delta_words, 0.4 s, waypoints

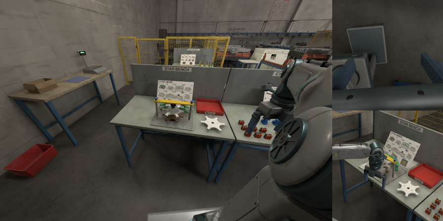R 392 312 327, 0 100 0, 100 0 7, 110. Base. Camera 689, 0 56 83, 100 0 0

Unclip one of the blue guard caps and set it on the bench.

R away 1 tipaway 0 B599498476
